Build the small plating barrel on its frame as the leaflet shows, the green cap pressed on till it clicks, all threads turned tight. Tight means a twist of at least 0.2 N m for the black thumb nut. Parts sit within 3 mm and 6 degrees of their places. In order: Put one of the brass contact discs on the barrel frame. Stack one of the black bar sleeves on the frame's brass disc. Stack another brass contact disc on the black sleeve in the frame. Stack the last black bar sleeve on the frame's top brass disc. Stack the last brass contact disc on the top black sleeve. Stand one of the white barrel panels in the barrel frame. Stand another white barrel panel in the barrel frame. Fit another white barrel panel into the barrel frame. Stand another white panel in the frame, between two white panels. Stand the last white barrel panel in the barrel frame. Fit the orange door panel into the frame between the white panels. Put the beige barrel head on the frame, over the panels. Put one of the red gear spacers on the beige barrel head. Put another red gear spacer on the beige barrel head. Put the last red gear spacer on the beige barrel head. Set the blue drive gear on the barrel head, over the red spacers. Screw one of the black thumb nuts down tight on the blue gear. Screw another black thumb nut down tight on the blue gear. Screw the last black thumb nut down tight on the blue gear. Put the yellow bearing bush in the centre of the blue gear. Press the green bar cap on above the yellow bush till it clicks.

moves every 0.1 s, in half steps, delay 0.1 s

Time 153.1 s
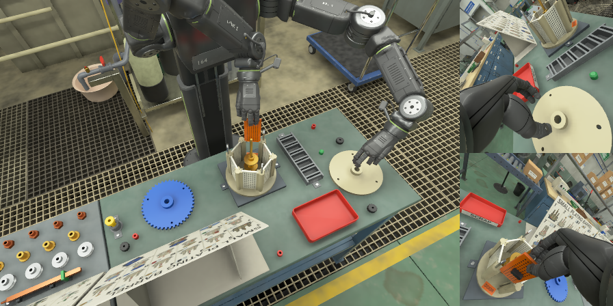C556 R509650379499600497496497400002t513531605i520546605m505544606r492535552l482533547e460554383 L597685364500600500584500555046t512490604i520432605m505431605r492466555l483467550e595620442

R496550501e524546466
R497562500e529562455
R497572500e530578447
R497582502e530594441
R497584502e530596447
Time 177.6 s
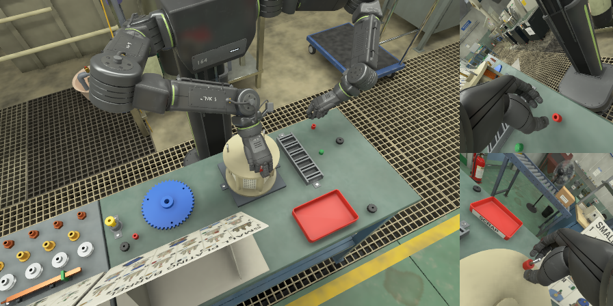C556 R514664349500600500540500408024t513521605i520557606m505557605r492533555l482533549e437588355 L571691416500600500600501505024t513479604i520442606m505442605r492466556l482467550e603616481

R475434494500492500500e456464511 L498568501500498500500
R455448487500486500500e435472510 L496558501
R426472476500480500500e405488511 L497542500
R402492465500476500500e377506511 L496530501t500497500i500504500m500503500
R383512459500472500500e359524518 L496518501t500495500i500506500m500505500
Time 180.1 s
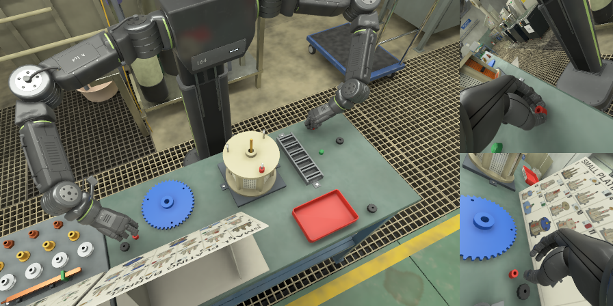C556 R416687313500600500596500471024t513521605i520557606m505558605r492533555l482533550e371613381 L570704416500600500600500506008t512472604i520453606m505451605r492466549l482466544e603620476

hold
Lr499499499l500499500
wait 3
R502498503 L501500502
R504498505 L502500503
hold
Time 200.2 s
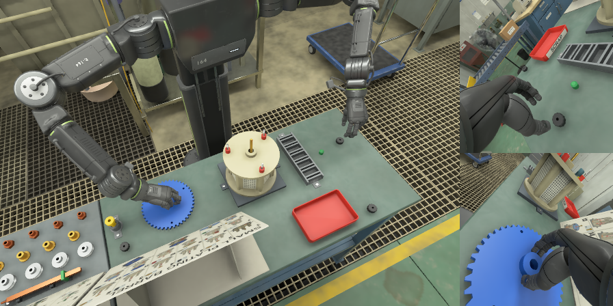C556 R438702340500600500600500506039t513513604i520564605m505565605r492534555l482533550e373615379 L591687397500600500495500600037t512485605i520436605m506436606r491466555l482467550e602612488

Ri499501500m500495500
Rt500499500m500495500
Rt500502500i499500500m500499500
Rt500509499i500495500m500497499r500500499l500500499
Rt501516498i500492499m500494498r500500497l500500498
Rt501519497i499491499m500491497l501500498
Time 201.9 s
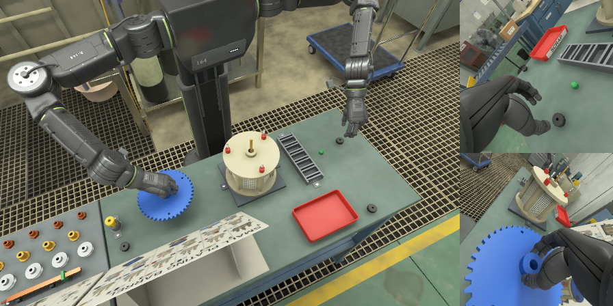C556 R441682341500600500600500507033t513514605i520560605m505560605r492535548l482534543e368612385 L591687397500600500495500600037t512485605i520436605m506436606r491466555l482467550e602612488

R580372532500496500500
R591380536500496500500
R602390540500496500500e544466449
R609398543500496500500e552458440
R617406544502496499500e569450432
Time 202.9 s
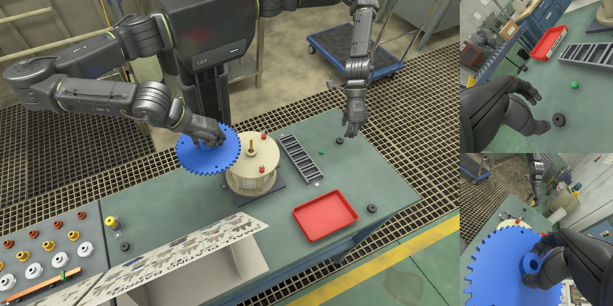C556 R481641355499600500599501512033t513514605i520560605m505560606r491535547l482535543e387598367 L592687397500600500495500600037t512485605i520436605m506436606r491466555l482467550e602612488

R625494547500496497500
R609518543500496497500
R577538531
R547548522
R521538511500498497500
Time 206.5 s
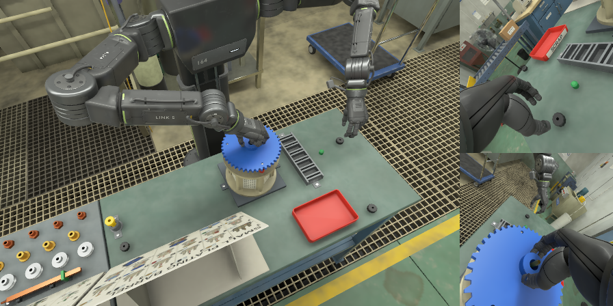C556 R508658365501600500598499518033t513514605i520560605m505560606r491535547l482535543e413598355 L592687397500600500495500600037t512485605i520436605m506436606r491466555l482467550e602612488

hold
R497506502
R497516502
R497520502t500519496i498490498m501490497r500501500
R498518501
hold
R497506502t500514497i499493498m500493497
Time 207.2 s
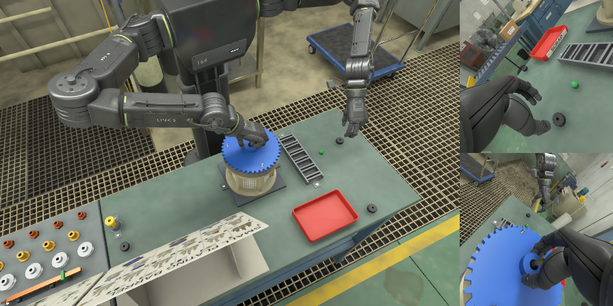C556 R508661365501600500598499518033t513514605i520560605m506560606r491536547l482535542e413600354 L592687397500600500495500600037t512485605i520436605m506436606r491466555l482467550e602612488

R497502502t500505499i500497499m500497499
R497502502t500499500i500501500m500501500
Rt500499500
Rt500499500i500502500m500502500
Rt500498500i500503500m500502500
Rt500495500i500507500m500507500r500499501l500500501
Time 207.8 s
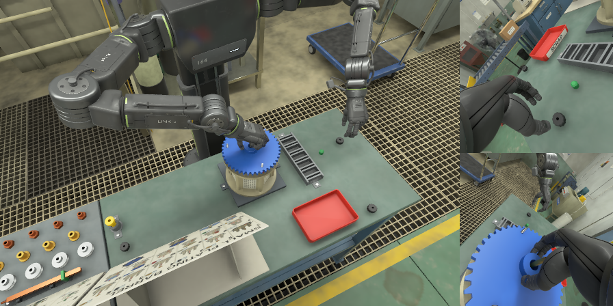C556 R508662365501600500598499518037t513512604i520562605m506561606r491536547l482535542e413600354 L592687397500600500495500600037t512485605i520436605m506436606r491466555l482467550e602612488

Rt500494500i500508500m500509500r500500503l500499503
Rt500498500m500507499r500499504l500498505
Rr500497504l500499503
R498496501r500498503 L498502501
R498480501t500501500r500499504l501500501 L497516502
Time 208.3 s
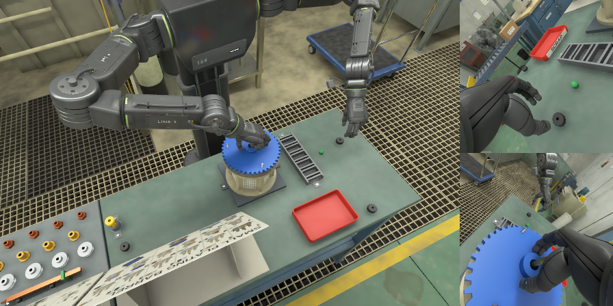C556 R508662365501600500598499518050t513507605i520570605m506570605r491535551l481533547e413600354 L592687397500600500495500600037t512485605i520436605m506436606r491466555l482467550e602612488

R498462501t500503500i500497500m499497500l501499503 L497534502
R497438502t500505500i500495500m499495500e495472506 L498556504
R492424499t500505500i500495500m500495500r500500501l500500502e487464510 L498568501
R477426490500502500500t500505500i500496500m500495500 L498568504
R456440476500504500500t500503500i500498500m500499500 L497558502
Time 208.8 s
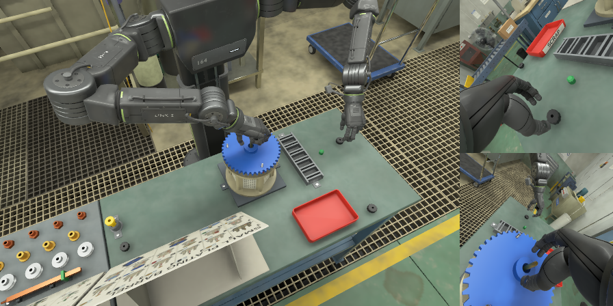C556 R508655365501600500598499518042t513512605i520566605m505567605r492533555l482532549e412596355 L592694397500600500495500600037t512485605i520436605m506436606r491466555l482467550e602614485

R428460459500506500500t500507499i500496499m500497499r500501499l501500499 L497542502
R403478443500508500500t500501500i500499500m500499500r500501500l501500500 L496528501t500495500i500503500m500504500
R385494432500510500500t500504500i500497500m500497500 L497518500t500493500i500505500m500506500
R375506427500510500500t500498501i500501501m500500501r500500501l500500501e401532549 L497510500t500493500i500505500m500506500
R371516425501510502500t500498500i500501500e405532553 L498504501t500494500i500505500m500506500
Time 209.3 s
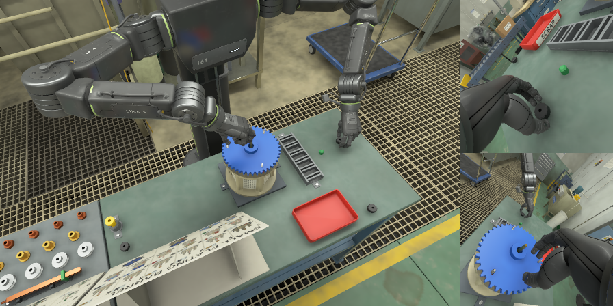C556 R495647357501600500599499514033t513517604i520563605m505563605r492534555l482533550e398597361 L592703397500600500495500600030t512482605i520439605m506439606r491466555l482467550e603617482

R371524425500510503500e418530554 L500500503500498500500t500495500i500505500m500506500
R371530425500510503500 Lt500495500i500505500m500506500e501496494
R373534424500510503500 Lt500497499i500501500m500502499
R373536424498510501500 Lt501492498i499502499m499503498r500500499l500500499
R373540424500510503500 L498500501t501487496i499504498m499505497r500500497l501500498
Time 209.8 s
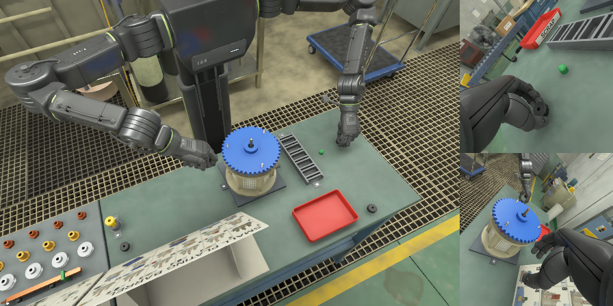C556 R468651340501600500600499507036t513515604i520563605m505563605r492534556l482533550e378605373 L592704397500600500494500600021t512478605i520443606m506445606r491466555l482467550e603617481

R374544425500510503500
R374546425500510503500 Li499506499m500506498l501500498
R375550427498510501500 Lr500500498l501500498
R375554427498510501500 Lr500500498
R377558428498510501500
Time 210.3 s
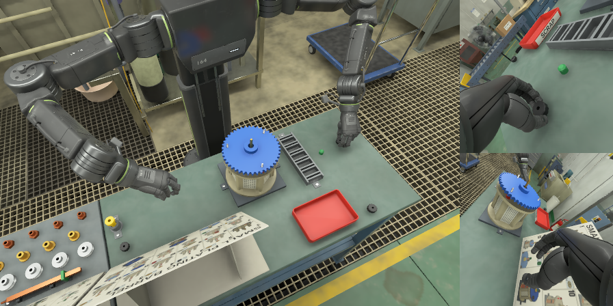C556 R443660325501600500600499500036t513515604i520564605m505563605r492534556l482533550e372609379 L591704397500600500494500600019t513476604i520443605m505445605r492466552l483467547e603617481

R379562429500512503500 Lr500500498l500500498
R383568431500512503500
R387574433500510503500
R398580440498510501500e525512470 Lr500499498l500499498
R412582449498508501500
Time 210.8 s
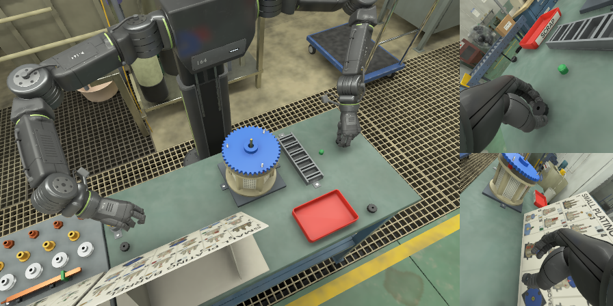C556 R421673311501600501600499493036t513515604i520564605m505563605r492534556l482533550e374612377 L591704397500600500494500600019t513476604i520443605m505445605r492466550l482467545e603617481

R433578463497508502500
R456568476
R476548488498504504500 Lt500489497r500499499l500499499
hold
R497508500498502501500
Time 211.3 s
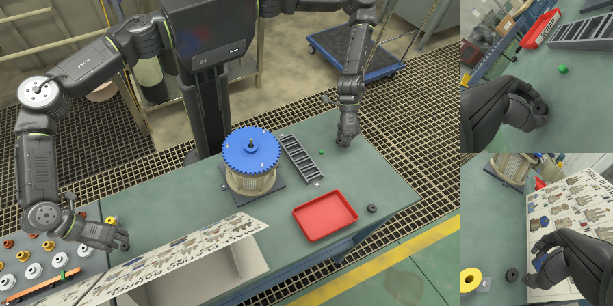C556 R410686305500600500599500489036t513515604i520564605m505563605r492534556l482533550e379615373 L591704397500600500494500600019t512476604i520443605m505445605r492465548l482466543e603617481

hold
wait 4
R501498504
hold
hold
hold
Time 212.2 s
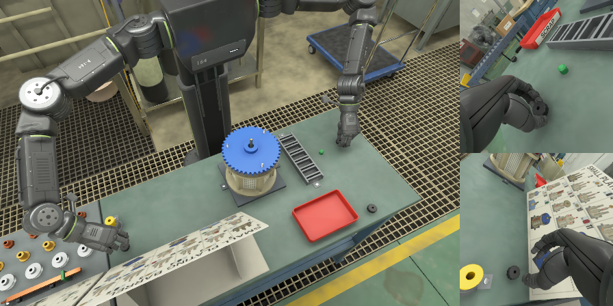C556 R410687305500600500599500489036t513515604i520564605m505563605r492534556l482533550e379615373 L591704397500600500494500600019t512476604i520443605m505445605r492464547l482465543e603617481

L498482501
L493464498500498500500
L479444486500492500500
L460432475500486500500
L439420461500480500500
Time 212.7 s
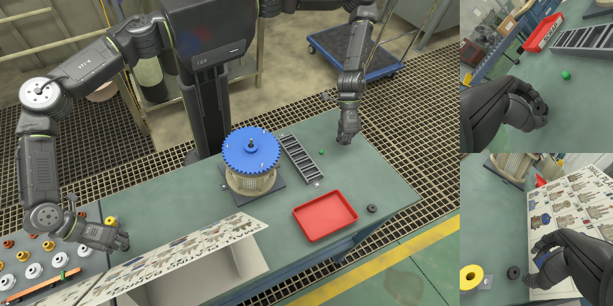C556 R410687305500600500599500488036t513515604i520564605m505563605r492534556l482533550e379615373 L590698396500600500492500600019t512476604i520443605m505445605r492464547l482465543e603616482

L422410451500476500500
L410406446500474500500
L403404443500472500500e500476412
L399404444500470500500
L397406445500470500500
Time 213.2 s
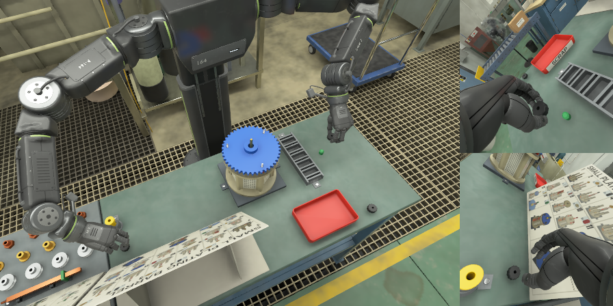C556 R410687305500600500599500488036t513515604i520564605m505563605r492534556l482533550e379615373 L572679385500600500473500596019t512476604i520443605m505445605r492464547l482465543e603612470

L396406447500472500500
L392410449500472500500e466450367
L389412452500472500500e451424361
L385414455500472500500e432396360
L381418460500472500500e412378366
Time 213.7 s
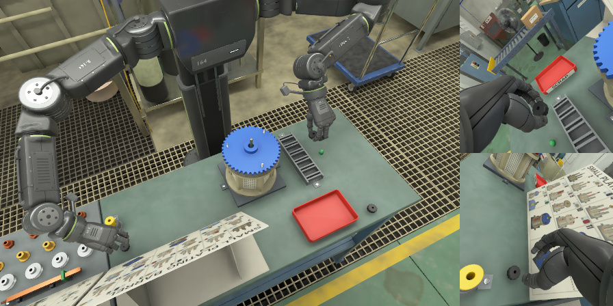C556 R410687305500600500599500488036t513515604i520564605m505563605r492534556l482533550e379615373 L553663375500600500456500590019t512476604i520443605m505445605r492464547l482465543e599605450

L377424468499472498500e390366377
L378436483499472498500e377368396
L382450500499474498500e367374416
L396474522500476500500e372392439
L413498542500478500500e382412455
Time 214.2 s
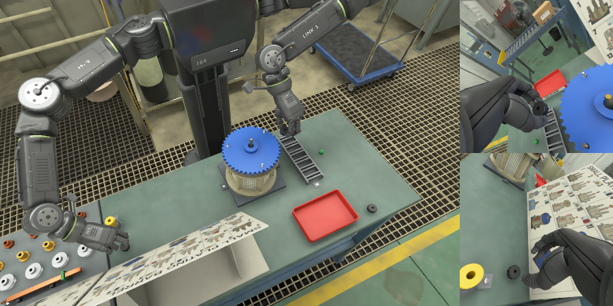C556 R410687305500600500599500488036t513515604i520564605m505563605r492534556l482533550e379615373 L529650370500600500440500580019t512476604i520443605m505445605r492464547l482465543e579580427

L439518552500480500500e401434470
L462526552500484500500e423454481
L481522537e451472489
hold
hold
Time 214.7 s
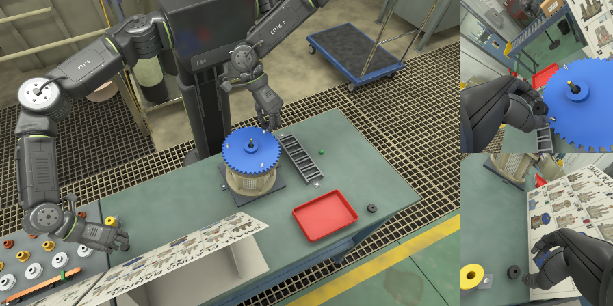C556 R410687305500600500599500488036t513515604i520564605m505563605r492534556l482533550e379615373 L518654378500600500432501573019t512476604i520443605m505445605r492464547l482465543e559566421

hold
hold
L498500507e492494499
L497502510e486488501
L497504510e480484500
L499506508e480486500
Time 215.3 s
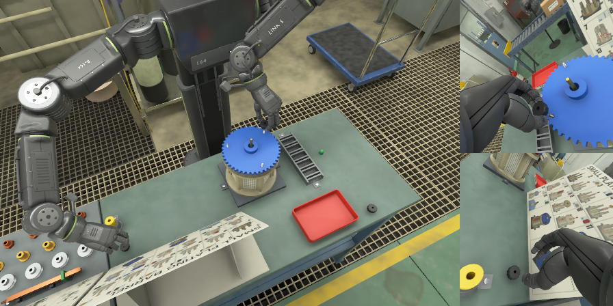C556 R410687305500600500599500488036t513515604i520564605m505563605r492534556l482533550e379615373 L518654379500600500432500573019t512476604i520443605m505445605r492464547l482465543e558565421

L501512504e484494495
L501518504
L500520503
L500518503
L501516502
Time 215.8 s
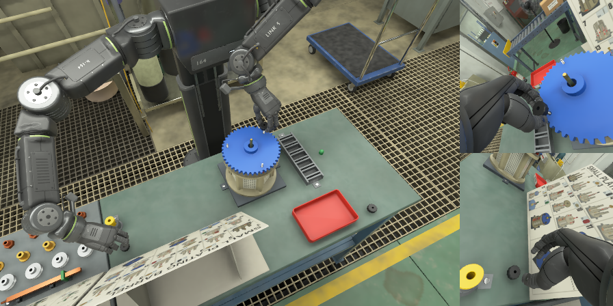C556 R410687305500600500599500488036t513515604i520564605m505563605r492534556l482533550e379615373 L518657380500600500432500573019t512476604i520443605m505445605r492464547l482465543e555564420

L504514502t500490497i499507498
L504512502
L502508503
hold
hold
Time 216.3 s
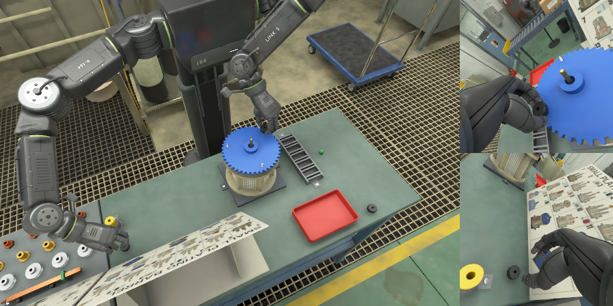C556 R410687305500600500599500488036t513515604i520564605m505563605r492534556l482533550e379615373 L518660379500600500432500573019t511477604i520444605m505445605r492464547l482465543e555566418

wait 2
L500500503
L500502503
L501506502
L501508502
L501508502
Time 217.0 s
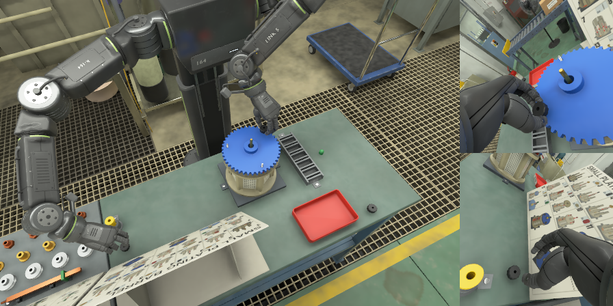C556 R410687305500600500599500488036t513515604i520564605m505563605r492534556l482533550e379615373 L518661379500600500432500573019t511477604i520444605m505445605r492464547l482465543e555567417

L501506502500522500500
L501504502500564500500e569528520
L501502502500602500500e613544542
L501502502500628500500
L501502502498638501500
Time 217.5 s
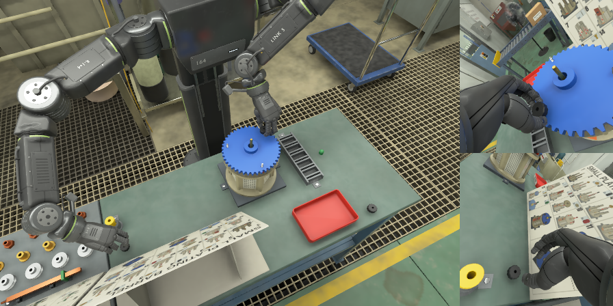C556 R410687305500600500599500488036t513515604i520564605m505563605r492534556l482533550e379615373 L518661379500600500452500587019t511477604i519444605m505445605r492464547l482465543e562570420

L501502502498642501500e601532576
L500502503498636501500t502488498i500505499m500503500e584534566
L501502504498624501500e562530551
L499502506500612503500e510486523
L501502502498596504500m500505498e490478507
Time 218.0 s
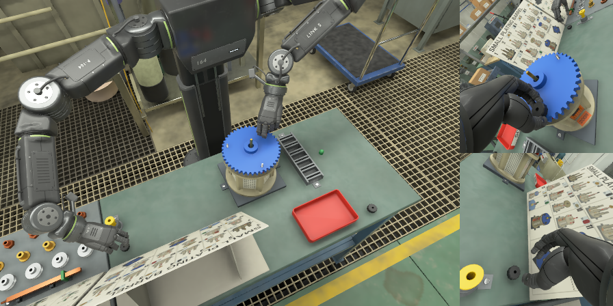C556 R410687305500600500599500488036t513515604i520564605m505563605r492534556l482533550e379615373 L518661379501600501539499592019t511477605i520445605m505445606r492464547l482465543e581575433

L499500498497578502500e510514503
L499500498495564504500
L500500500497558502500
L501500502500558503500
L500500503500550503500t501494498i499503499m500502499
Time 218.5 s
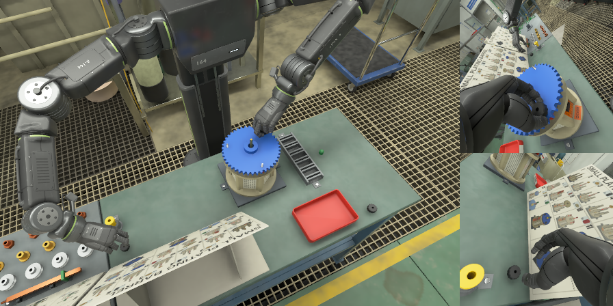C556 R410687305500600500599500488036t513515604i520564605m505563605r492534556l482533550e379615373 L518662379501600500583499556019t512477605i520445605m505446605r492464547l482465543e587584435

L500498503t499500500i500501500m500501500
L498498501t499501500i500499500m500499500
Lt499501500m500498500
L504498489t499502500i500498500m500497500
L516498472t500502500i500497500m500496500
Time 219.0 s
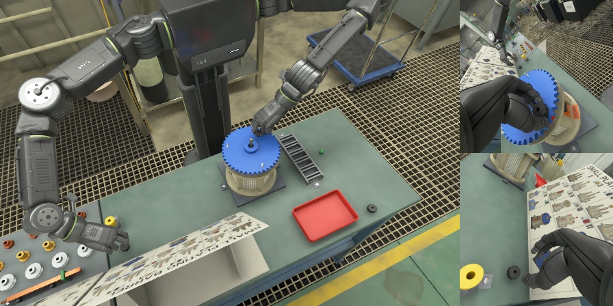C556 R410687305500600500599500488036t513515604i520564605m505563605r492534556l482533550e379615373 L518661378500600500592500540023t512480605i520443605m505445605r492464547l482465543e589590435

L531498468t500506499i500493500m500494500r500500501l500500502
L546498485t501505499i500496500m500495500r500502505l500501503
L539498505t501503500l500502505
L513498513t501500500r500501503
L484498525r500500502l500500502
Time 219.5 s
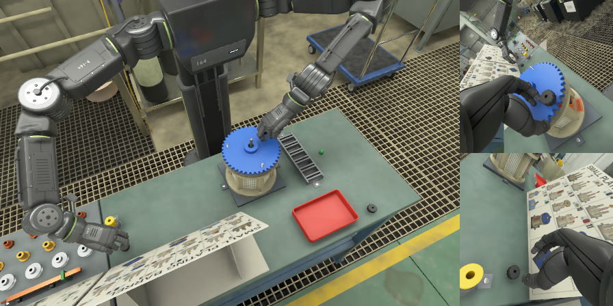C556 R410687305500600500599500488036t513515604i520564605m505563605r492534556l482533550e379615373 L524661375500600500592500540035t512485605i520438605m505438605r492466552l482467547e592594437

L465498547r500500502l501500501
L470498563i501499500l501500501e502476516
L490500569i501502500r500500502e513484530
L496498551l500500502e507488519
L481500525m501504499e493490490
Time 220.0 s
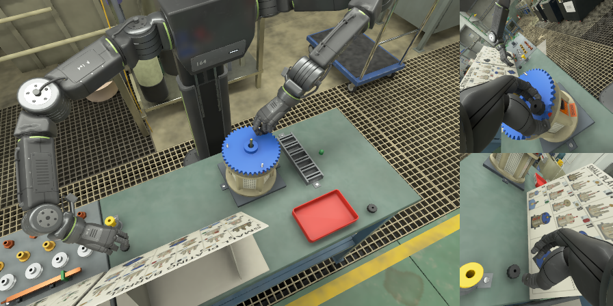C556 R409687305500600500599500488036t513515604i520564605m505563605r492534556l482533550e378615373 L520661382500600499592500540037t513484605i520436605m504433606r492466554l482467549e592591439

L480500480m501508498r500500501e480500465
L499500430m501507498e478520451
L527500421m500502500e490534467
L551500451e508530501
L544500491m500499501
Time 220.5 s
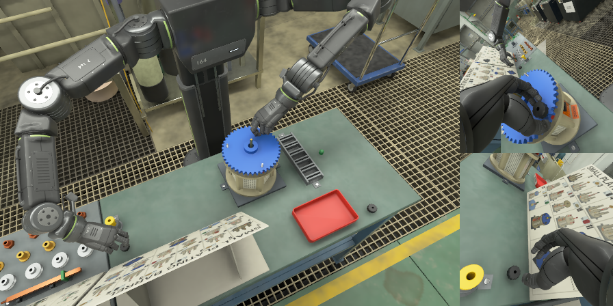C556 R410687305500600500599500488036t513515604i520564605m505563605r492534556l482533550e379615373 L520661375500600500592500540034t513484605i520438605m506439605r492466555l482467550e590593435

L516498511m500499500
L485498527
L465498547
L470500563
L491500567
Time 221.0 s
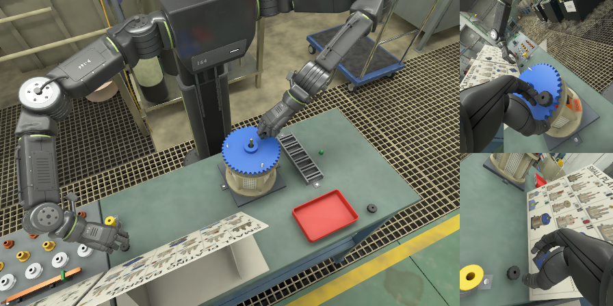C556 R410687305500600500599500488036t513515604i520564605m505563605r492534556l482533550e379615373 L522661377500600499592500540035t513484605i519436606m506438605r492466555l482467550e591593437

L498498550
L483500523e489488489
L480500480m500508499e480498465
L499500430m500507499e478518451
L516500417m500503500e483530458
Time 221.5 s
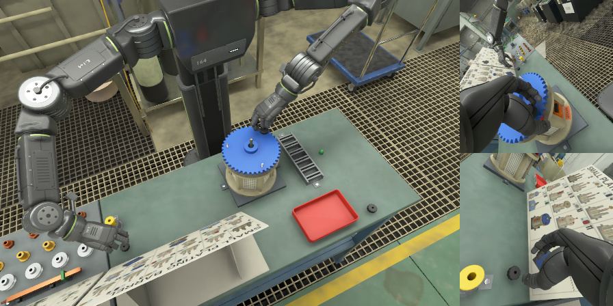C556 R410687305500600500599500488036t513515604i520564605m505563605r492534556l482533550e379615373 L518661384500600499592500540035t513484605i520438606m505436605r492466555l482467550e591590438

L521500436m500499500e489524473
hold
L507498492498500501500
L502498503
hold
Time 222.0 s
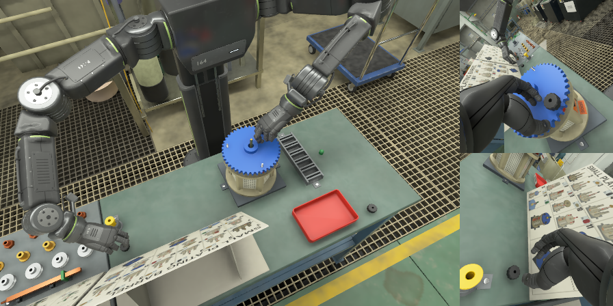C556 R410687305500600500599500489036t513515604i520564605m505563605r492534556l482533550e379615373 L521661373500600500592500540034t513484605i520438606m505437605r492466555l482467550e589594433

hold
L521500511
L536500520
L526500523
L499500521
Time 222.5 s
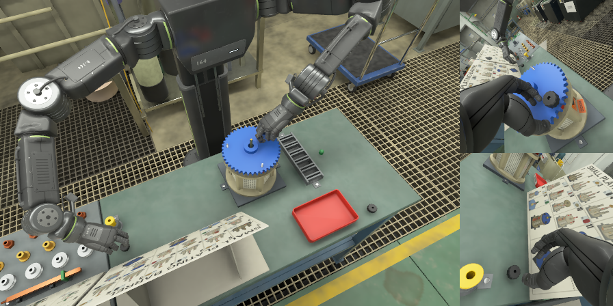C556 R410687305500600500599500488036t513515604i520564605m505563605r492534556l482533550e379615373 L523661374499600500592501540034t513484605i520438606m505437605r492466555l482467550e591594435

L474500535
L464500555e499474508
L479500567
L496498564
L491498537
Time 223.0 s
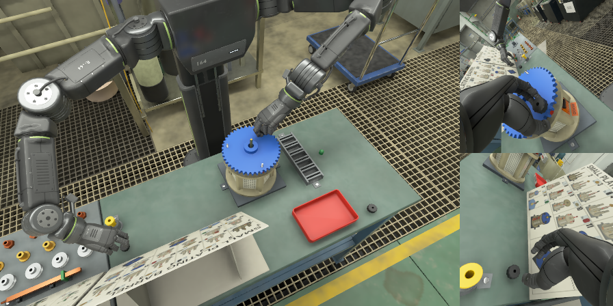C556 R409688304500600500599500488036t513515604i520564605m505563605r492534556l482533550e379615373 L520662380500600500592500540037t513484605i520435606m505435606r492466555l482467550e592592438

L478500504m500506499
L489500453m500508499
L512500417m500506499e480526455
L540500434m500501500e497528482
L552498472m500499500
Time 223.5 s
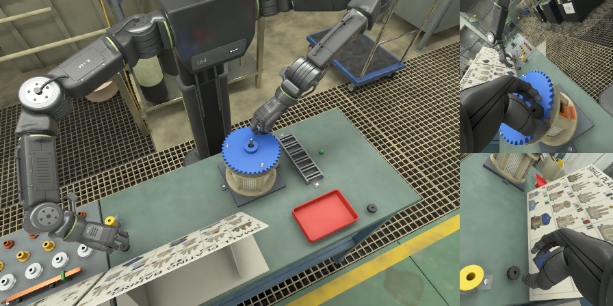C556 R410687305500600500599500488036t513515604i520564605m505563605r492534556l482533550e379615373 L519662379500600500592500540034t513484605i520438606m505439605r492466555l482467550e590592436

L531498504497500500500
L501498517
L474498535
L464500555
L479500567
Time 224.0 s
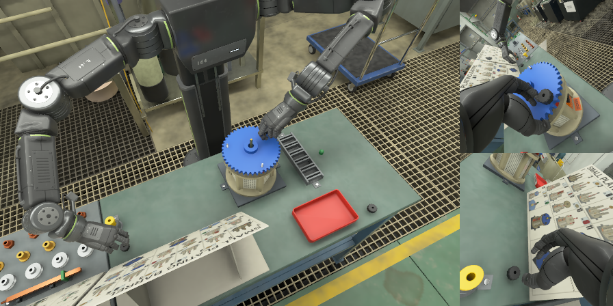C556 R410687305500600500599500488036t513515604i520564605m505563605r492534556l482533550e379615373 L523661376500600499592501540034t513484605i519437605m505438605r492466555l482467550e591594437

L496498564
L491498537e500488507
L479500506
L489500453m500508499
L512500417m500506499
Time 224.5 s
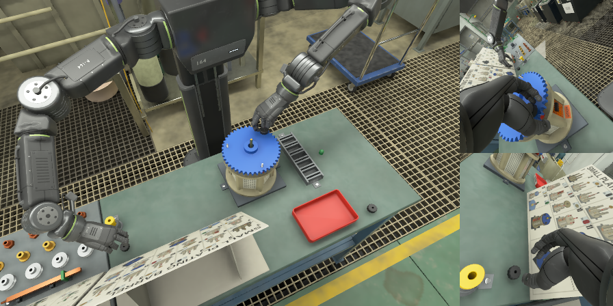C556 R410687305500600500599500488036t513515604i520564605m505563605r492534556l482533550e378615373 L519661385500600499592501540036t513484605i520438606m505434606r492466555l482467550e592591439

L540500434m500501500
L552500472e513524510
L531498504m500498500
L501498517
L472498536
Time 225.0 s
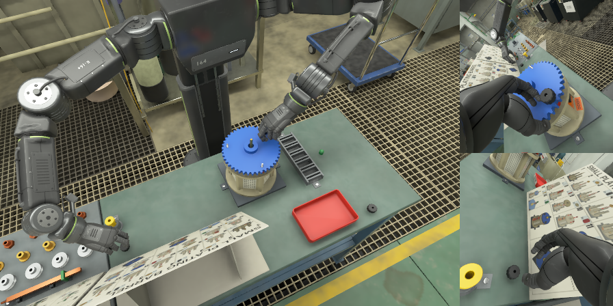C556 R410687305500600500599500489036t513515604i520564605m505563605r492534556l482533550e379615373 L524662375500600500592500539034t513484605i520438606m505438605r492466555l482467550e592595437

L464500555
L479500567i501500500
L498498562e510484530
L491498537
L478500504m500506499
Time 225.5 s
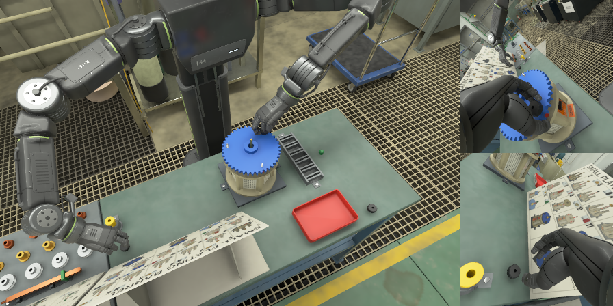C556 R409687305500600500599500488036t513515604i520564605m505563605r492534556l482533550e379615373 L520661383500600499592500540037t513484605i520437606m505432606r492466555l482467550e592592439

L489500453m500508499
L514500416m500506499
L541500433m500501500
L552500472m500499500e513526510
L531498504e512508516
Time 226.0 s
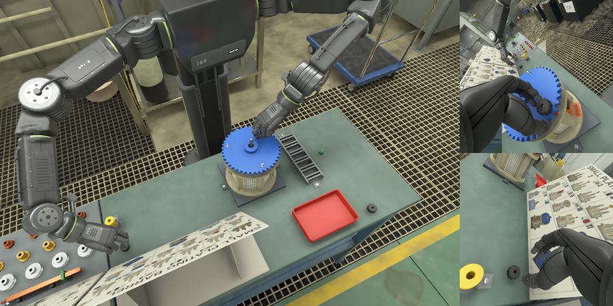C556 R410687305500600500599500488036t513515604i520564605m505563605r492534556l482533550e379615373 L520662375500600500592500539033t513484605i520437606m505439605r492466555l482467550e590594435

L501498517e500492503
L472498536m500499500
L464500555
L479500567
L498498562
